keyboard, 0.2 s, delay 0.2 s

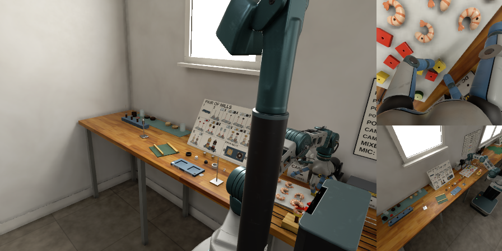R 642 655 1000, 0 100 0, 80 0 60, 36, tips 0 -27 158, 124 0 138, 0 28 157, -124 0 138. Base. Camera 1558, 1 33 94, 100 -2 0

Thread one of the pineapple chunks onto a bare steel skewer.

> a1 f7
